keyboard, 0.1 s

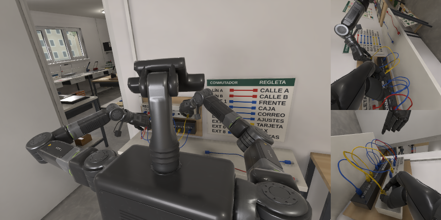R 95 408 928, 19 77 61, -94 -3 33, 0, tips 18 37 124, 16 59 126, 7 45 63, -10 42 56, -22 41 51. L -157 430 845, 4 77 64, -100 0 6, 9, tips 15 -30 124, 15 -64 126, 6 -44 74, -10 -41 65, -21 -39 59. Base. Camera 1456, -4 36 93, 99 10 0

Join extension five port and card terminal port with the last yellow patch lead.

R> x1
